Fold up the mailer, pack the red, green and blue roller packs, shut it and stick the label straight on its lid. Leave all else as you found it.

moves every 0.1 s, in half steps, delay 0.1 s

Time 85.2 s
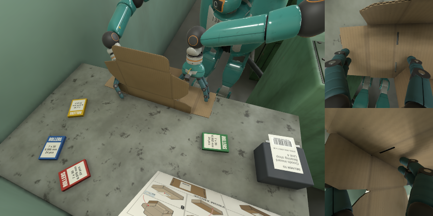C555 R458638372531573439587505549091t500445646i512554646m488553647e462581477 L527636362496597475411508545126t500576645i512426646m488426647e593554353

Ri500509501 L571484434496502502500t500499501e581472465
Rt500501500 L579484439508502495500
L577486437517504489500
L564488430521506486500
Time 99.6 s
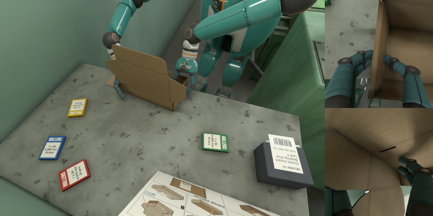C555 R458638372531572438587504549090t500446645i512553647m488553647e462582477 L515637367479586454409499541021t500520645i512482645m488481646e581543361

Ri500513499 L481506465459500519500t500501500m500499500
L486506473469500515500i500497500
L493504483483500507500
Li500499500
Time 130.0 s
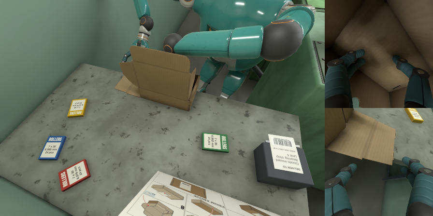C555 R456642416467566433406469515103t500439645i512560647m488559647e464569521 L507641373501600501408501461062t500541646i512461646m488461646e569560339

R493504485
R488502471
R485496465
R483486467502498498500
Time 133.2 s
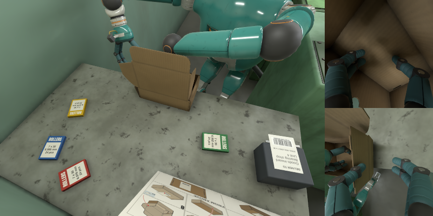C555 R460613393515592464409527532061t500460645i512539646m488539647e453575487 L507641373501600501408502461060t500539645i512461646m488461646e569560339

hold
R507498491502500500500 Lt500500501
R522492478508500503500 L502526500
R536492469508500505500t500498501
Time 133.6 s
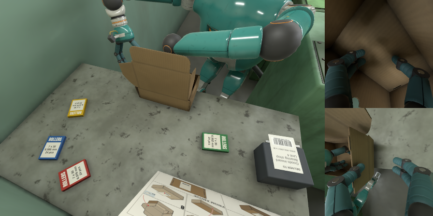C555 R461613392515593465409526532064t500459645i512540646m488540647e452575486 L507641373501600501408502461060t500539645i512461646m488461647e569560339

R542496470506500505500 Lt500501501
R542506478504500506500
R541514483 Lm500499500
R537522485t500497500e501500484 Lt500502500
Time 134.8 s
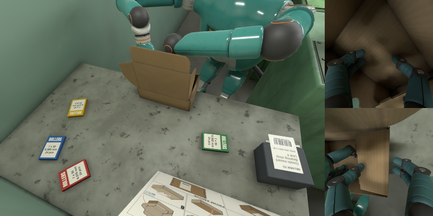C555 R479627383505596471407515534064t500458646i512539646m488539647e452579470 L507641373501600501408501461060t500539645i512461646m488462646e569560339

R496522500505502508500t500530492i500477495m500477495
R496518500504500506500t500525493i500481496m500481496 Li500498502m500498502
R498516498502500504500t500511497i500489498m500489498 Lt500504500m500497501
R502516498502500504500t500503501i500489499m500489499 Lt500505500
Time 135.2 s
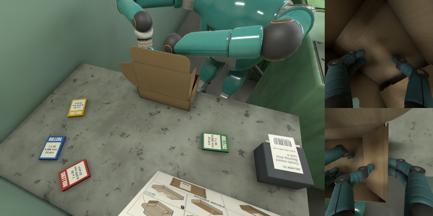C555 R478630384499596474407509536024t500483640i512525644m488525644e453580468 L507641373501600500408501461061t500539646i512461647m488461647e569560339

R502516500504500502500t500497503i500494500m500494500
R500518500504500502500t500495504i500496501m500496501
R500518500504500502500t500493503i500499501m500499501
R498514500504500502500t500502500i500493499m500493499 Lt500502500
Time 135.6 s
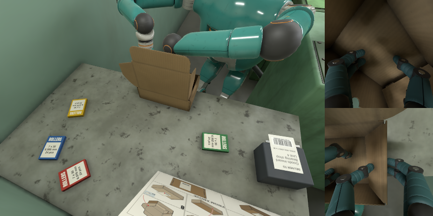C555 R478632384496597476407506536027t500479643i512523645m488523645e453580467 L507641373501600501408501461063t500542645i512461647m488461647e569560339

R494512499504500500500t500512495i500487496m500487496
R494510500504500500500t500515494i500487496m500487496 Lt500501500i500498501
R496510500504500500500t500516494i500486496m500486496 Lt500500501m500497501
Rt500510497i500490498m500490498
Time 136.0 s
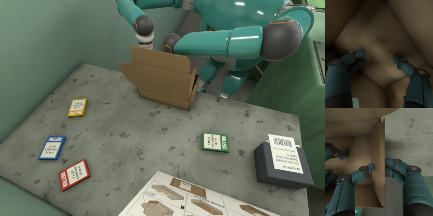C555 R476633384495597478407504537016t500485641i512518644m488517644e453581467 L507641373501600501408501461064t500542645i512461647m488461646e569560339

R500506498t500505500i500493500m500493500 Lt500500501
Rt500502501i500496500m500496500
Rt500499501i500498500m500498500 Lt500499500
Rt500497501i500500501m500499500
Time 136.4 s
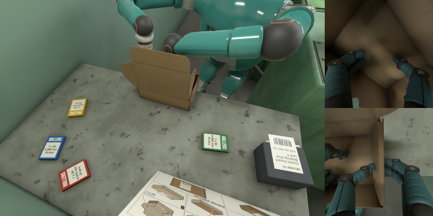C555 R476633384495598479407504537016t500484643i512517645m488517645e453581466 L507641373501600500408501461064t500541646i512461646m488461646e569560339

R500508496502498500500t500496502i500501501m500501501
R496508494502500504500t500496502i500502501m500502501
R491508489489500509500t500499500i500500499m500501500 Lt500499500
R489508485467502517500t500503498i500499499m500499499
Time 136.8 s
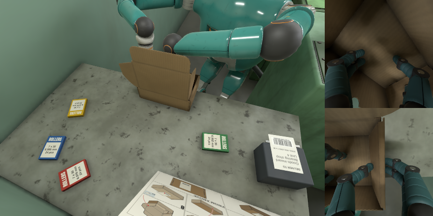C555 R476634384493597479407502536023t500479645i512519646m488519646e453581465 L507641373501600501408501461064t500541646i512460646m488461646e569560339

R489508483452502522500t500503498i500500499m500500499 Lt500498500
R491508483442500523500t500501499i500503500m500502500 Li500499502
R491506483442500521500m500503500 Li500500502m500499502
R491506485449500518500
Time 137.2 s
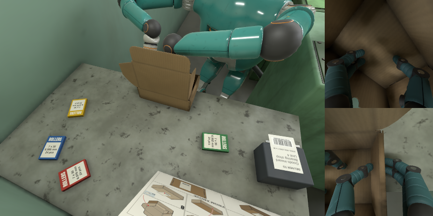C555 R474636380479581446407500537024t500479644i512520645m488519645e452585475 L507641373501600501408501461064t500541646i512460646m488460646e569560339

R493504489465500513500e501522532
Re501510514 L502528500t500498500m500498501
R498502498496500502500t500499501i500501501m500501501 Lt500497500
Rt500508498i500494499m500494499
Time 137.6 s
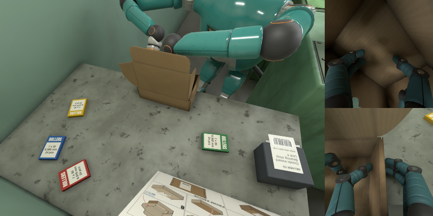C555 R473636378473567431407500537026t500478644i512521645m488521645e452590482 L507641373501600501408501461063t500541646i512461647m488461647e569560339

R496504498t500518493i500486496m500486496 Li500500501
Rt500525489i500482493m500482493
Rt500518493i500488496m500488496
Rt500513496i500491498m500491498 Lt500498499
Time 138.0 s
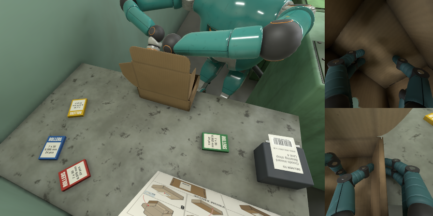C555 R473636377472567431407500537017t500482643i512516644m488516644e452590482 L507641373501600501408501461063t500540646i512460647m488460647e569560339

Rt500519492i500486496m500486496 Lm500499500
R496502500t500521490i500484494m500484494 Lt500498499
Rt500525488i500482493m500482493 Lt500499500i500500501
Rm500482492 Lm500499501
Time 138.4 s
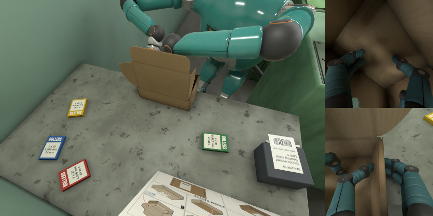C555 R473636378472566431407500537016t500482644i512516645m488515645e452590482 L507641373501600501408502461061t500539645i512461646m488461646e569560339

Rt500526487i500481492m500481492
Rt500526487
R494502500
R494502500500500498500 Lt500500501i500501501
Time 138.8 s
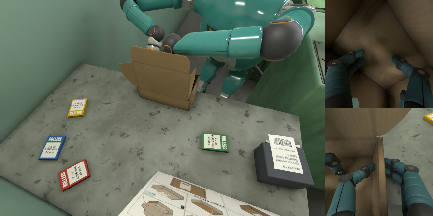C555 R473636378472567431407500537013t500485643i512515645m488514645e452590482 L507641373501600501408501461061t500539645i512461646m488461646e569560339

R496502500498498494500
R496500500495494488500t500522489i500481492m500481492
R498500500495492484500t500518491m500481492
R498500500495492486500
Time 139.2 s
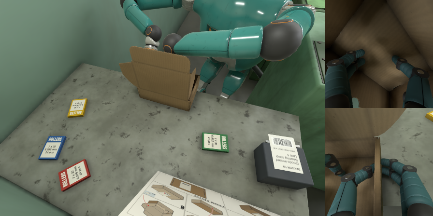C555 R472636378478566429406506535004t500490642i512511644m488511644e452590485 L507641373501600501408501461061t500539645i512460646m488461646e569560339

R498502500495494490500t500517492i500485494m500483493 Lt500501501
Rt500520489i500484493m500482492 Li500501502
Lm500500502
R500502498t500522488i500483492m500480491 Lt500502500
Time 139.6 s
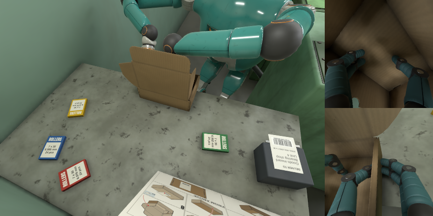C555 R472636378483565426406511531004t500489643i512510644m488511644e452588489 L507641373500600500408501461061t500539646i512460646m488461646e569560339

Li500501501
R500506498500502504500 Lt500502500i500501501
R500514500497506512500 Lt500502500
R500520500494508519500 Lm500499501
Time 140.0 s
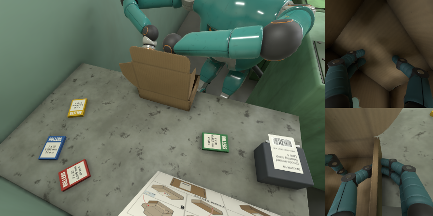C555 R472636378481565426406509532004t500490643i512510644m488511644e452589488 L507641373501600501408501461061t500540646i512461647m488461647e569560339

R500524500494508519500 Lt500502500
R500526500495506512500
R498528500t500522487m500482492
R498530500
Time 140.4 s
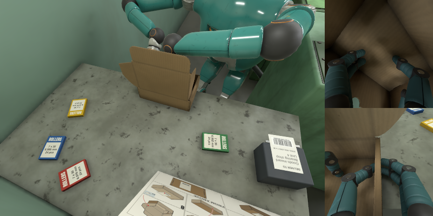C555 R472636378471558424407499536003t500490643i512510645m488510644e453594487 L507641373501600501408501461061t500540645i512462647m488462647e569560339

Li500500501m500498501
R498530500t500512494i500491496m500491496
Rt500500501i500499500m500499500
Rt500498500i500501500m500501500 Li500499501
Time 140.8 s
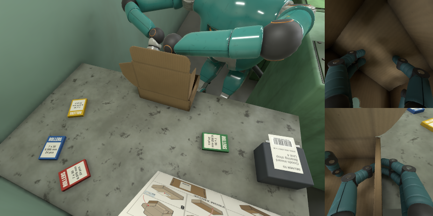C555 R472636378471559425406499535004t500490643i512511645m488511644e453594487 L507641374501600501408501461061t500540645i512462647m488462647e569560339

Rt500498500i500502500m500502500 Lm500497501
Rm500501500
hold
hold
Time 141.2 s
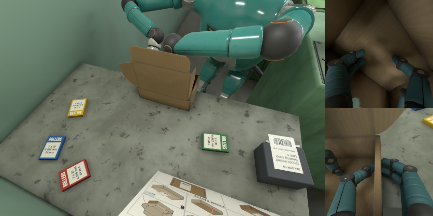C555 R472637378472561426406500535009t500487643i512513645m488513645e453593486 L507641373501600501408501461061t500540645i512461646m488461646e569560339

hold
R496524498493506507500 Lm500497501
R498524496495508510500
R498524496495506512500 Li500499501
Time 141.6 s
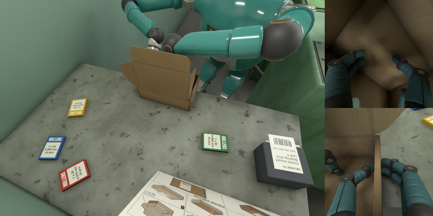C555 R472637378471562427407499536009t500487643i512513645m488513645e453593486 L507641373501600501408501461061t500540645i512461646m488461646e569560339

hold
Rt500501499 Lm500497501
Lt500503500
Lt500503501
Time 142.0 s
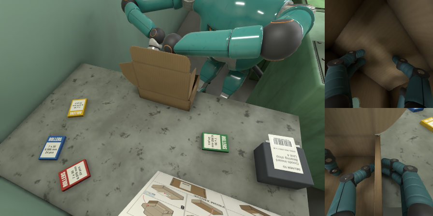C555 R472637378469561427407496536010t500486643i512513645m488513645e452594485 L507641373501600501408501461061t500540645i512461646m488461646e569560339

hold
Li500499502
R500520496494506502500
R500514496500506500500t500502500
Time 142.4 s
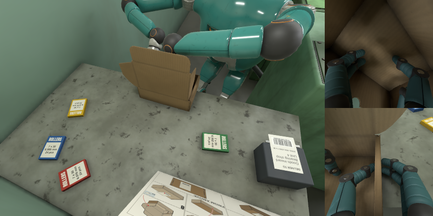C555 R472637378469562427407496536010t500486643i512513645m488513645e452594485 L507641373501600500408501461062t500540646i512461646m488461646e569560339

R498502496504504498500t500495501i500506501m500506501
R496486496509502493500t500491502i500507501m500508501
R494466502517502491500t500488502i500510501m500510501 Lm500497501
R499450510529502488500m500508501
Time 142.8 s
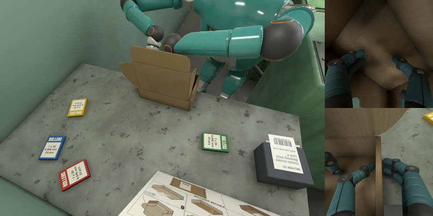C555 R472635378473569433407499536021t500481644i512518646m488518645e452591483 L507641373501600500408501461061t500540646i512461646m488461646e569560339

R493436515543502482500t500492501i500508501m500508501 Lt500504500
R481426516552502478500
R461434515547506466500
R437458509530516451500
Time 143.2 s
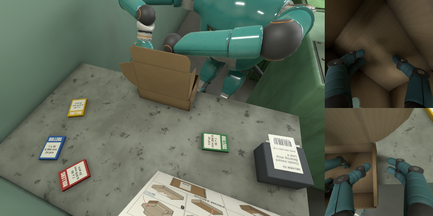C555 R470621382484589458407502538038t500472645i512527647m488527646e452578477 L507641373501600501408501461063t500541646i512461647m488461646e569560339

R420482505515528445500
R416500503507534443500
R423508492507538445500
R432508474514542449500 Lt500502500
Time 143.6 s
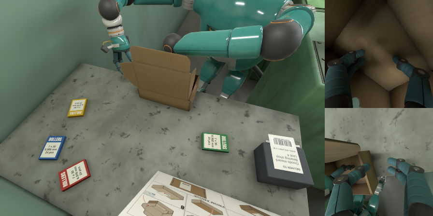C555 R454618384516593468425532557039t500471645i512528647m488527647e452577476 L507641373501600501408501461063t500541645i512461647m488461646e569560339

R452504454520538454500
R481500437521530458500 Lm500496502
R507500443517518464500
R530502473510508475500
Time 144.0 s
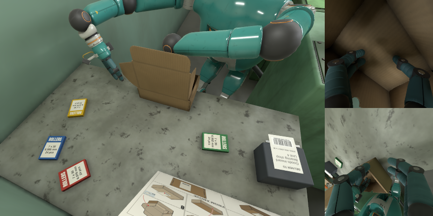C555 R448618374541587473455545577039t500471645i512528647m488527647e455580459 L507641373501600501408501461063t500541645i512461647m488461647e569560339

R537504507503500486500
R533502533500498494500 Lt500501501m500497501
R532498542498496498500 Lt500500501
R541496539496496500500
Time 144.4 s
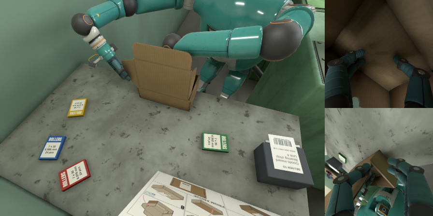C555 R456618377548584475460547579039t500471645i512528647m488527647e455582457 L507641373501600501408502461064t500541646i512460647m488460647e569560339

R554492522492496503500 Li500500501
R562482497485498507500e493488537
R562478471481498512500 Lm500498501
R556482449479500514500t500496501 Li500501501
